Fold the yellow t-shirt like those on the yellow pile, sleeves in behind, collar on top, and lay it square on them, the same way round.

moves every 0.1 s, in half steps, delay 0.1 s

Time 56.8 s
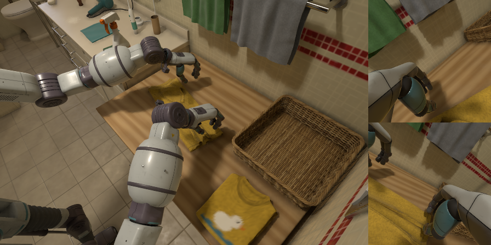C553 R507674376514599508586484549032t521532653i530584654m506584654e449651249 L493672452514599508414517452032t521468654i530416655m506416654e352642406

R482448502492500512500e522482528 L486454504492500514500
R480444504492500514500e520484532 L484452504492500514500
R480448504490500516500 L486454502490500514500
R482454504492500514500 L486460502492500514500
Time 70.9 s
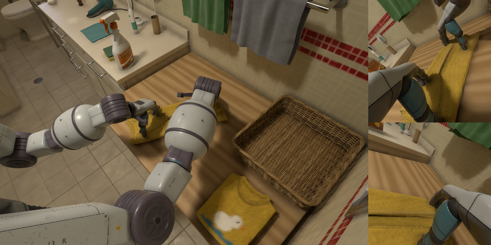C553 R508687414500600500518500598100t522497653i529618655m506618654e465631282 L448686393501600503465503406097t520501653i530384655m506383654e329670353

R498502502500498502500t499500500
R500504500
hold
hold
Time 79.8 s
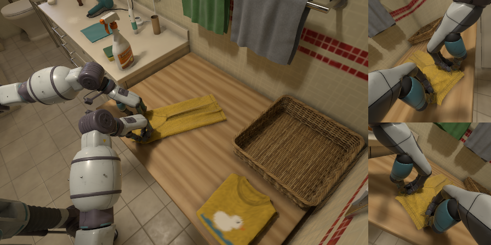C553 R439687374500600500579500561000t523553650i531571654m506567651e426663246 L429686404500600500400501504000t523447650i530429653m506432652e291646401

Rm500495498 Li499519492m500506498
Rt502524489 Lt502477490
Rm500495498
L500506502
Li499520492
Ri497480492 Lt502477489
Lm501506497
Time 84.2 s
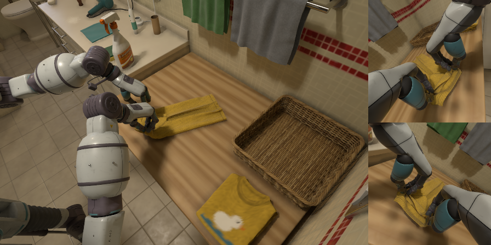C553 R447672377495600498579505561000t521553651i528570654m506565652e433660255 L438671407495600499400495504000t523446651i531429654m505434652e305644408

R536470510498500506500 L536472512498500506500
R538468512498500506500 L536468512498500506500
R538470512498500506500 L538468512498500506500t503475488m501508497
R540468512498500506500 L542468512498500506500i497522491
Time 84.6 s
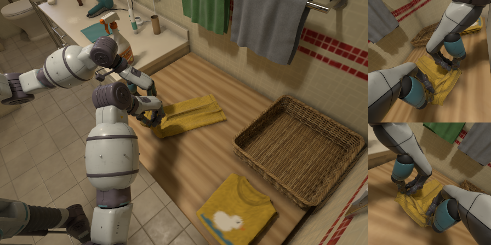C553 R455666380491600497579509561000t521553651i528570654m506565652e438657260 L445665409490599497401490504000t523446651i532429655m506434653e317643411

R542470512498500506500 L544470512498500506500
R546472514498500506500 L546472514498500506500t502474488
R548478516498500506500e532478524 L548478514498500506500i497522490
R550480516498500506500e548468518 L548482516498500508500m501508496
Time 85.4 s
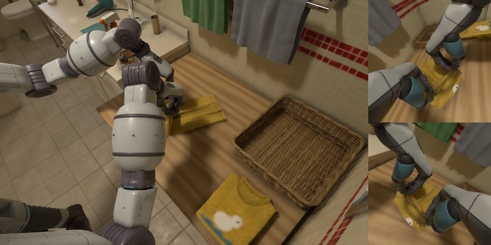C553 R474657385482598493578518560000t521553651i528570654m506565652e452646268 L464656414481598494402481505000t522446651i529430655m506434653e343637415

R558494518500502506500e522478520 L556496520500500506500
R558498518498502506500 L558496518500500506500
R558502516498500506500 L556502518500500506500
R556508516500500506500 L556506516498500506500
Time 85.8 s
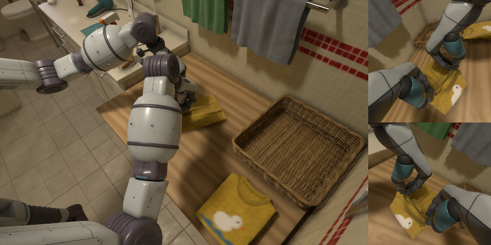C553 R485657389477597492577523560000t521553651i528570654m506565652e457642273 L476656418476597493403477505000t522446651i529430655m506434653e357633415

R556510516500500506500 L556510516498500504500
R554512516498500506500 L554512516498500504500
R552514518498500506500 L552516516500500504500
R550516516500500506500e528472512 L550518516500500506500
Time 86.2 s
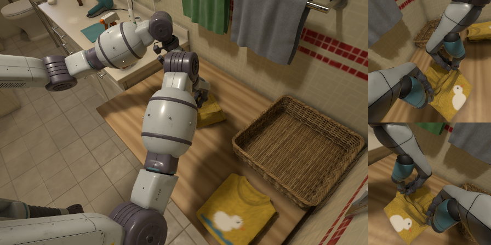C553 R496659392473596491576527559000t521553651i528570654m506565652e460638277 L486658421472596491404473505000t522446651i529430655m506434653e369628413

R546522514500500504500e536466502 L548522514500500506500
R548524512500500504500e530468504 L544524514498500504500
R544528512500500504500e514478512 L542526512500500504500
R540530512500502504500e506486516 L540532512500500504500
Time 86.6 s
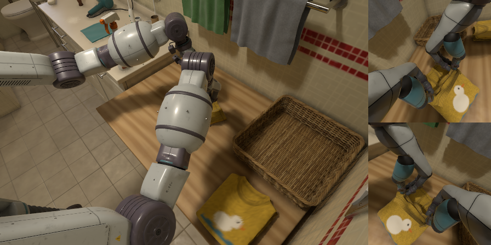C553 R505664395469594489574531559000t521553651i528570654m506565652e465632279 L495663424468594490405469506000t522446651i529430655m506434653e380623411

R536532512500502504500 L538534512500500504500
R536530512500500504500 L536532512
R534530510498500504500 L534528512500500502500
R532528508498500504500 L532528508500500504500
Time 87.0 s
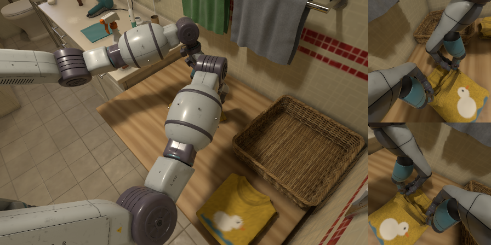C553 R512670397466593489573534559000t521553651i528570654m506565652e466629283 L503669426465593489406466506000t522446651i529430655m506434653e389618407

R530526508 L530526508500500504500
R528526508500500504500 L528528508500500504500
R526526508500500504500 L526528508500500504500
R524524506500500504500 L524524508500500504500
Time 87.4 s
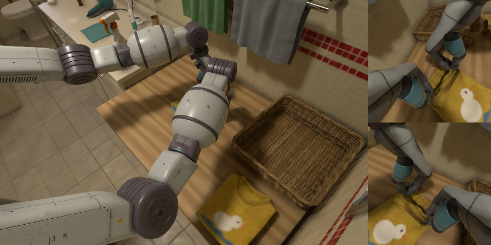C553 R517675399462592488572537559000t521553651i528570654m506565652e467626288 L508675428462592488408462506000t522446651i529430655m506434653e398612403

R524524506500500502500 L522522508500500502500
R520524506498500502500 L520522508500500502500
R518520506 L520522504500500502500
R516516504500500502500 L516516504500500502500
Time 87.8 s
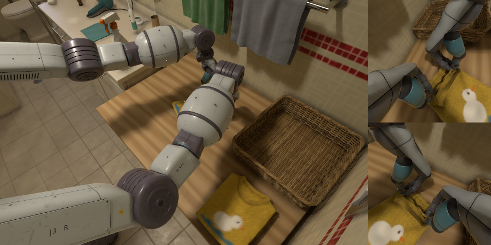C553 R521680400460591487571539558000t521553651i528570654m506565652e467623292 L512679429460591487408460507000t522446651i529430655m506434653e408604399

R510512502 L510512502
hold
hold
R500498500
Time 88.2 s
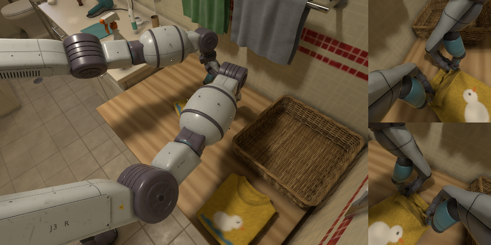C553 R523681400460591487571540558000t521553651i528570654m506565652e467622293 L513681430459590487409460507000t522446651i529430655m506434653e411601397

hold
hold
hold
hold
R500496498502500490500t504524490i501480492 L498496504502500492500t503475488i500521491m500508496
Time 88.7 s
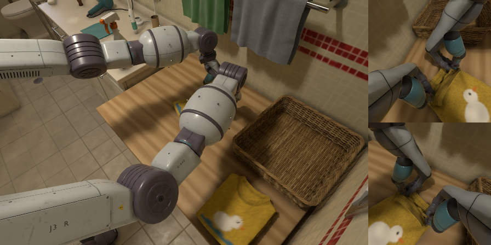C553 R523681400460591487571540558000t521553651i528570654m506565652e467622293 L513681430459591488409460507000t522446651i529430655m506434653e411601397

R500494496506500482500t502513495i501488495m500499499 L498492508506498482500t502486495i500514495m500503498
R498496496508500474500t500496501i501500499m500507501 L494494506508498474500t500504501i501501499m500495501
R496494500508500472500t499492502i500501500m500506502 L494496500508500470500t499508502i501500500m500496501
R496496502510500472500t499487502i500504500m500509502 L496496496508500470500t499512502i501496500m500492501
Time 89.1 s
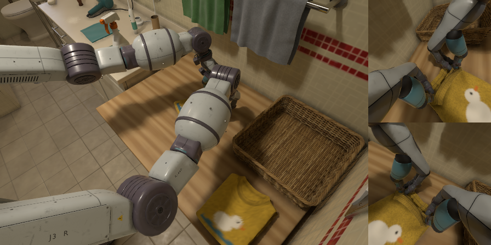C553 R523680400475596491576526560000t522550652i530571654m506570653e466628286 L514679431474596492404474505000t522450652i530431654m506430654e397615402

R498500500510500472500t499490502m500504501 L498500496508500470500t499508501i500498500m500497500
R496504500510500472500t500492501i500506501m500505501 L500502496508500472500t500506500i500496500m500496500
R496502502508500472500t500498500i500502500m500501500 L500504496508500472500t500501500i500499500m500499500
R498504502508500472500t500497500i500504500m500504500 L498504498508500470500t500503500i500496500m500496500
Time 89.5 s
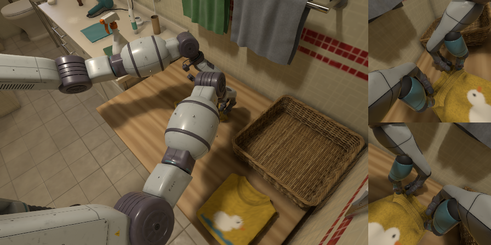C553 R524680400494600498579506561016t521540653i530576655m506576655e463634279 L514680430493600498400493504011t521458653i530427654m506426654e384626404

R498504504510500472500t500494500i500506500m500506500 L498504498508500470500t500506500i500493500m500494500
R498506502510500472500t500492500i500508500m500508500e490522468 L498506498508500472500t500510500i500490500m500491500
R498504500508500474500 L500504498508500474500m500492500
R502504500506500478500 L502506500508500476500
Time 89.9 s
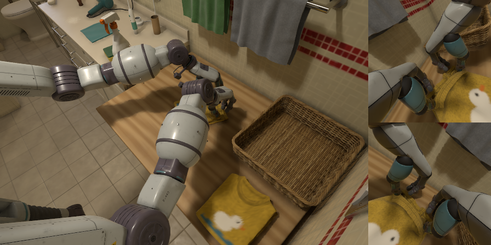C553 R524681401513599504579488560029t521533653i530583654m506583655e461638273 L515680430512599504401512504028t521466653i530418654m506418654e374635403

R506506502506500482500t500498500 L506506502506500480500
R512506504504498486500 L512504506504500486500
R520504506502498492500 L518504508502498492500
R524502508502500496500 L524502508t501501500
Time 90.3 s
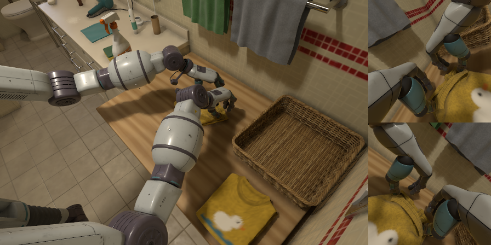C553 R527681402522597506577478561032t521532653i530584654m506584655e460640272 L517681431522597507403522505032t521468653i530416655m506415654e371638401

R526502508 L526502506
R524502506 L524502506
R524498506 L522502506t500501500
R522500508 L524500508
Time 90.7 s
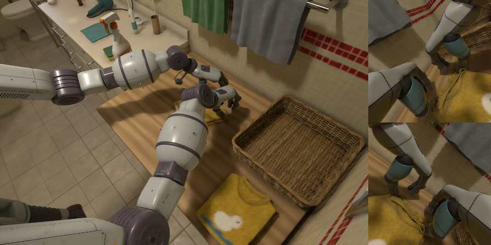C553 R532682403523597507577478560032t521531653i530584654m506584655e461638274 L522681432522597507403522504032t522468653i530416655m506415654e376635400

R522500508 L524500508
R522496508 L522498508
R522492506 L520492506
R518484506500500502500 L516484506
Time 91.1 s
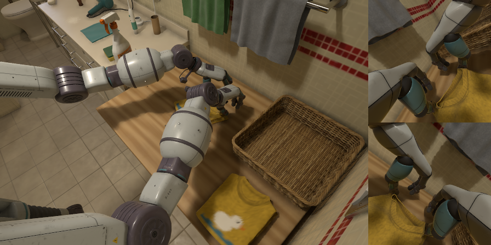C553 R536681405523597507577478560032t521531653i530584654m506584655e462636277 L527680434522597507403522504033t522469653i530416655m506415654e381632400

R512478504498500504500 L514478504500500504500t500499500
R508466502498500506500 L508468504498500506500
R502464500498500508500 L504464500498502508500
R494474496498500510500 L492474498498500510500
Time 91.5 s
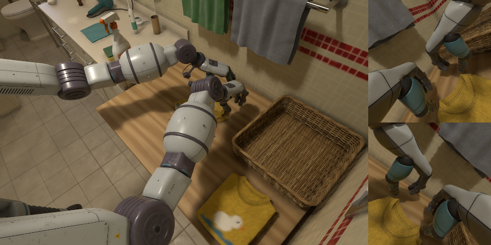C553 R538675405519598506577481560032t521531653i530584654m506584655e465633278 L529675434519598506402519504032t522468653i530416655m506415654e385628401

R486484494496500510500 L486482496496500512500
R482486492496500512500 L478486496496500514500
R478484492494500514500e512490498 L476484496494500514500
R476484490494500516500 L474484494494500514500
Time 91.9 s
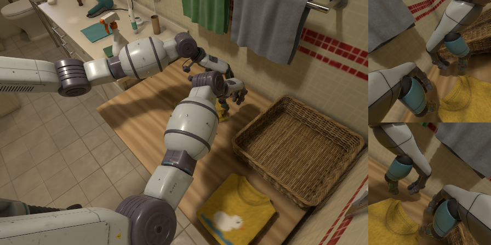C553 R534672404511599503579489561032t521531653i530584654m506584655e466632278 L525671434511599504401510504032t522468653i530416655m506415654e385626403

R476486490494500516500 L474486494494500516500
R478490490496500516500 L478486494496500514500
R482488494496500512500 L484486496496500512500
R488494496 L490496496
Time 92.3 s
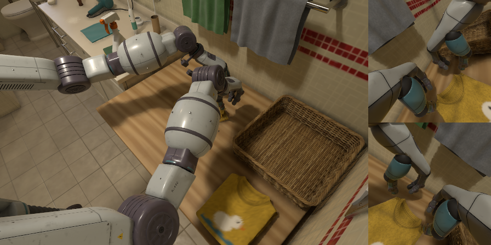C553 R529670402502600500579498561032t521531653i530584654m506584655e467630278 L520669432502600501400501503032t522468653i530416655m506415654e384625405

R494498498498500504500
R500500500
L500500502
hold
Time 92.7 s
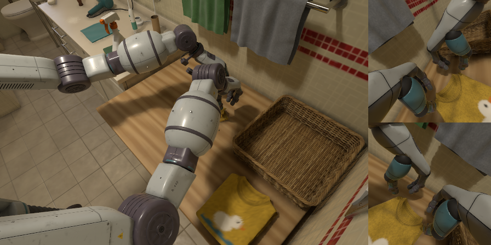C553 R529669402500600500579500561032t521531653i530584654m506584655e467630278 L519669432500600500400500504032t522468653i530416655m506415654e385625405

R498502498500502500500i500501500m500501500 L496500500500502502500t500501500i500499500
R494502498500504500500 L494500498500504502500
R492502498500506500500t500499500i500502500m500502500 L490502496500506500500t500502500i500498500m500499500
R490502498500508500500 L488504496500508500500
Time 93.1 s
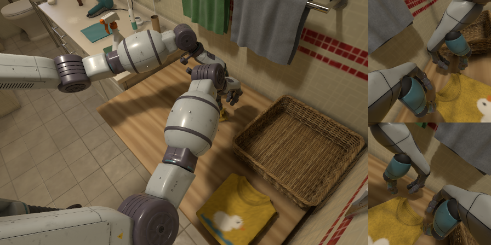C553 R528669401500600500581500559033t521531653i530585654m506585655e467631278 L518669432500600500400500506033t522469653i530415655m506415654e384625406

R486506498500510500500t500497500i500502500m500502500 L486506496500508500500t500502500i500498500m500497500
R484508498500510500500m500502500 L488504494500510500500t500502500
R486510498500510500500t500497500i500503500m500503500 L488510494498510500500t500503500i500497500m500497500
R486512498500512500500 L488512494498512500500
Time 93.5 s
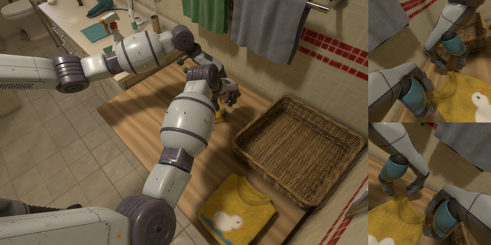C553 R525671401500600500585500553038t521529653i530587654m506588655e465633278 L515670431500600500401500512038t521471653i530413655m506412654e382626406

R488514498500512498500t500497500i500503500m500503500 L488514496498512500500t500503500i500497500m500497500
R486516498500512500500 L488516496500512500500
R488518498500510500500 L488518496500510500500t500502500i500498500
R490518500500508500500 L490518496500508500500
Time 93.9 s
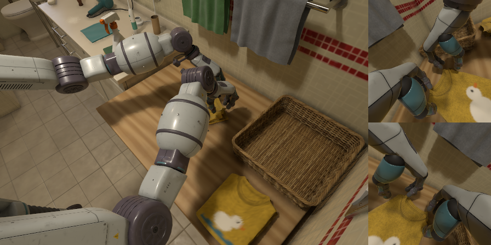C553 R522674400500600500589500546044t521526653i530590654m506590655e462636279 L513673430500600500402500520044t521474653i530410655m506409654e381627407

R492522498500506500500 L492520496500506500500
R494524498500504500500 L494522498500504500500
R496528498498504500500 L496526498
R496526500 L498524498500502500500
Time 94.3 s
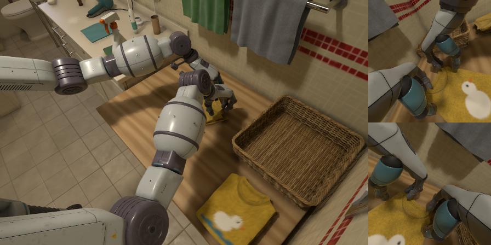C553 R521679400500600500590500543044t521526653i530590654m506591655e460637279 L512678429500600500403500523045t521474653i530409655m506409654e380628406

R496524500500502500500 L498522498
R496520500 L498520498500502500500
R498514500500502500500 L498516498
R500506500 L500508498500502500500
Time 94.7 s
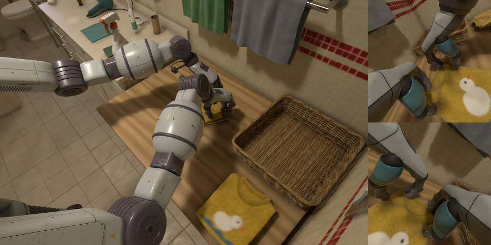C553 R520683400500600500591500542044t521526653i530590654m506591655e458639280 L511682429500600500403500525045t521474653i530409655m506409654e380629405

hold
hold
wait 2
R500504500 L500504500
R500506500 L500506500
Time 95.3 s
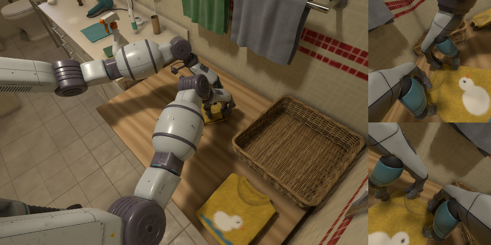C553 R521683400500600500591500542044t521526653i530590654m506591655e458639280 L511682429500600500403500525045t521474653i530409655m506409654e380629405

R500510500 L500508500
R500508500 L500508500
R500508500 L500508500
R500508500 L500510500
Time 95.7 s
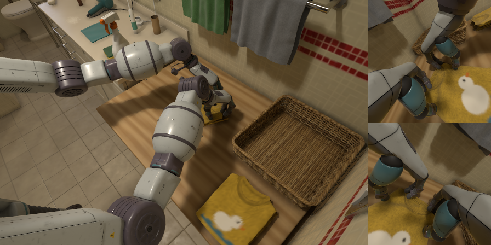C553 R521685400500600500591500542044t521526653i530590654m506591655e458639280 L511684429500600500403500525045t521475653i530409655m506409654e380629405

R500510500t501499500 L500508500
R500510500 L500508500
R500508500 L500508500
R500508500
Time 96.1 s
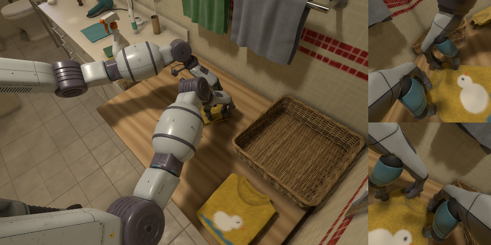C553 R521686400500600500591500542044t521525653i530590654m506591655e458639280 L511685429500600500403500525045t521475653i530409655m506409654e380629404

Ri499501500 Li499500500
L500506502
L500508502
R500508500
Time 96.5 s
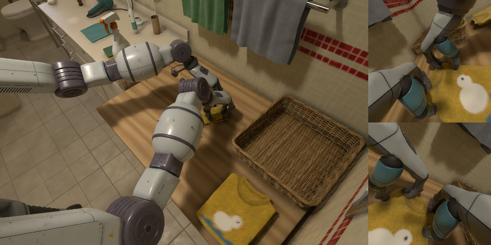C553 R520686400500600500591501542045t521526653i529591654m506591655e457639280 L511685429500600500403500525045t521475653i529409654m506410654e380629404

Rt501499501 Lm500500501
hold
Lt500501501m500499501
hold
Ri501500501
Rt502498500 Li501500500
hold
Ri500499500 L500508502
R502508500498500502500 L500508502498500500500t501500500
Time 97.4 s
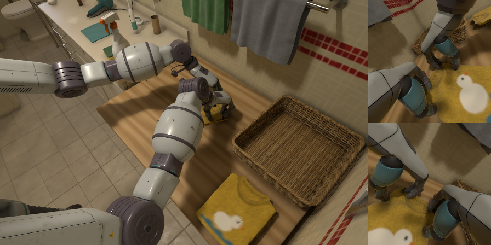C553 R520686400499600500591501542044t521526653i530591655m506591655e457639280 L511685429500600500403500525045t521475654i530410654m506410654e380630404

hold
Rt502497501 L498510502t500500499
Li500499501m500498501
R500510500i500500499
hold
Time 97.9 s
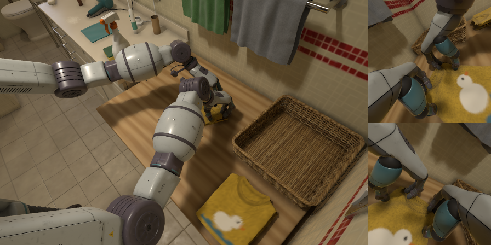C553 R520686400499600499591502542045t522525654i530590655m506591655e458639281 L511685429501600499403501525045t522475653i530409655m506409655e380630404

Rt501501500i500498500m500498500 Lt500499500i500502500m500501500
Rt500504499i500496500 Lt500497500i500504499
Rt500509498i500494499m500497499 Lt500492499i500508498m500503499
Rt501512498i500492499m500497499 L498510502t501486498i499510498m500505499
Rt501511498i500493499m500497499 L498510502t501485497i499511498m500506499
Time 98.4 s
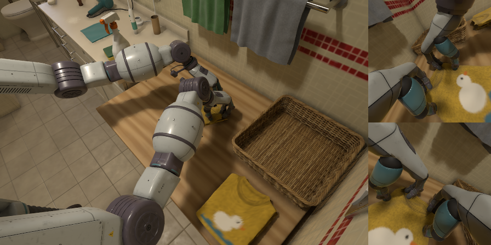C553 R520686400498600499591502542035t521531652i530586654m506588654e458639281 L511685429501600499403501525035t522469652i530415654m506412654e380630404

R502508498t502514497i500491498m500496499 Lt501482496i500512498m500507499
R500508498t501514497i500491498m500494499 L498508502i500510498m500506499
R500508498 L496510502t500493499
R500508498t500506500 Lt500500501i500503500
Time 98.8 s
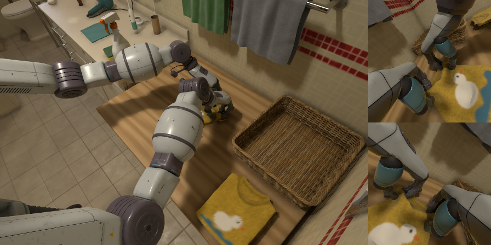C553 R520687400498600499591502542017t522543650i530578653m506582653e457639280 L511686429501600499403501525013t523454649i530424652m506419652e379630404

R500510498t500501500i499498500 Lt499504502i500501501m500502501
Rt500498501i500499501m500499501 L498510502t499505502i500500501m500501501
R502512498t500497501i500500501 Lt499505501
Rt500496502i500500501m500500501 L498512502t499504501m500501500
Lt499504501i500499501m500501501
Rt499496501i500501500
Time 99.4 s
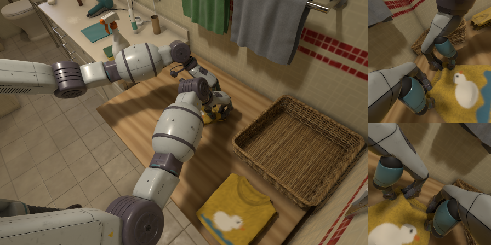C553 R520687400499600499591501542018t522541652i530578654m506582654e457639280 L511685429501600499403501525019t522461652i530423654m506420654e379630404

R500514498t499495501i500502500 Lt500504501i500498501m500500501
Rt499493501i500503500m500501500 L496514502t500505501i500495500m500498500
R500512498t499492502i500504501 L496512502t500506501i500494500m500497500
Ri500504501m500502501 Li500494501m500497501
Rt500492502i500504501 Lt499505501i500495501
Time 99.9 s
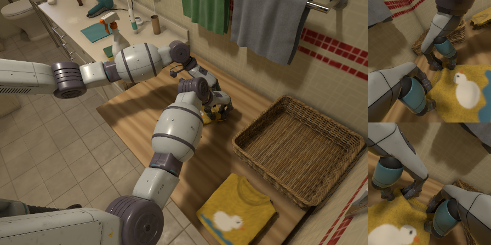C553 R520687400499600499591502542024t521537652i530582654m506583655e457639280 L511685429501600499403501525026t522465653i530419654m506418654e379630404

Rt500495501i500501500m500499500 Lt500502501i500498501m500499501
R502512498i500500501m500498500 L500510502t500499500i501500500
R500512498 L498510502t500493499i500504499m500501500
Rt500495502m500498500 Lt501489498i500506499m500502500
R500510496t500497501i500498500m500497500 Lt501487497i500508498m500503499
Rt501501500i500496499m500498499 Lt502482495i500512497m500506499
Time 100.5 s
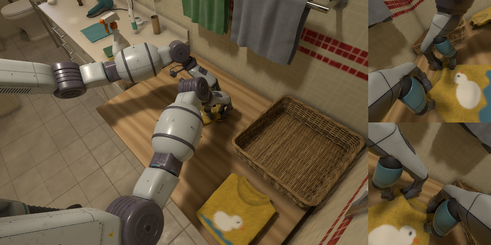C553 R520686400499600499591502542024t521536653i530581655m506582655e457639280 L510685429501600499403501525019t522459652i530421654m506418653e379630404

R500512496t501509498i500491498m500495499 Lm500506499
Rt501513497i500490497m500495498 L498508502t500492497i499507498
Rt501513496i500491497m500495498 Lt500495499
Rt501515495i499490497m500495498 L498510502
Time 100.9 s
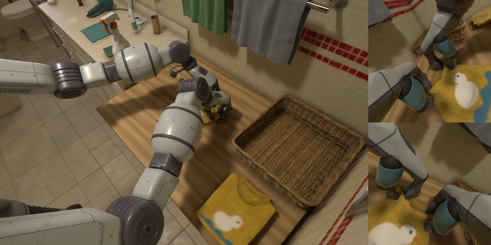C553 R519687400498600499591502542014t522541652i530575654m506577654e457639280 L510686428501600499403501525007t523451650i530426653m506422653e379631404

R500512498t501512497i499492498 L498512502t500496499i500505499
Rt501509497 Lt500497499i500504499m500502500
Rt501508498i500493498m500498500 Lt499499500i500503500
Rt501506498i500494498m500499500 Lt499501501i500502500m500501501
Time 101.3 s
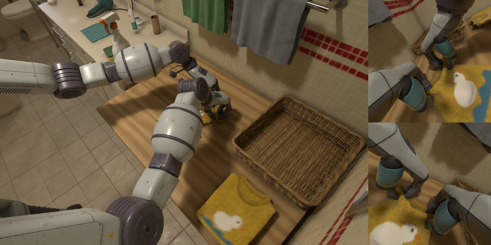C553 R519687400499600499591501542010t522544651i530575654m506575653e457640280 L510686428501600499403501525007t523452651i529426653m505423653e379631404

Rt501507498i500493498m500498500 Lt499500500
R500514498t501511497i500490497m500497499 L496514504t500493498i500507498m501504499
Rt501515495i500488496m501495498 Lt501490497i500508498m501505499
Rt503524491i499482494m501492497 L496512502t501484494i500512496m501507498
R498512496t503525490i499481493 L496512502t502480492i500515495m500508498
Rt503526490m500492497 Lt502477490i500518493m500509497
